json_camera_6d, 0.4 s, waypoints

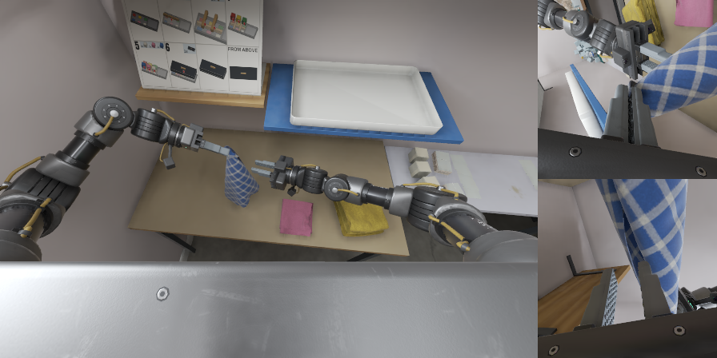R -43 -44 731, -92 -23 32, -36 81 -46, 24. L -132 -82 618, 90 29 34, -34 -4 94, 2. Base. Head 0 60. Camera 1620, 0 -50 -87
{"right": {"position": [-0.043, -0.044, 0.731], "rotation": [0.147, 0.542, 0.827, -0.364, 0.808, -0.464], "gripper": 0.024}, "left": {"position": [-0.132, -0.082, 0.618], "rotation": [-0.283, 0.957, -0.063, -0.343, -0.040, 0.938], "gripper": 0.002}, "base": [0.000, 0.000, 0.000], "head": [0.001, 1.047]}

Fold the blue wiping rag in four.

{"right": {"position": [-0.052, -0.049, 0.717], "rotation": [0.130, 0.539, 0.832, -0.362, 0.807, -0.466], "gripper": 0.024}, "left": {"position": [-0.133, -0.082, 0.617], "rotation": [-0.283, 0.957, -0.062, -0.343, -0.040, 0.939], "gripper": 0.005}, "base": [0.000, 0.000, 0.000], "head": [0.001, 1.047]}
